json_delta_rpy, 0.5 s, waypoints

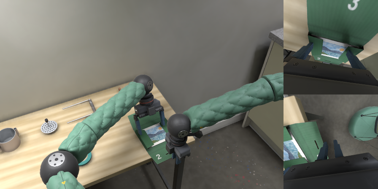R 574 -211 26, -2 0 -100, -100 5 2, 20. L 768 -211 27, -42 6 -90, -5 -100 -4, 110. Base. Camera 84 209 1005, 63 -35 -69, -50 -86 -3

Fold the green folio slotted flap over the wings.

{"right": {"position": {"x": 0.5, "y": 0.2, "z": -18.4}, "rotation": {"roll": 0.1, "pitch": 0.1, "yaw": -0.1}}, "left": {"position": {"x": 0.2, "y": 0.5, "z": -7.6}, "rotation": {"roll": -1.0, "pitch": -0.3, "yaw": -0.1}}}
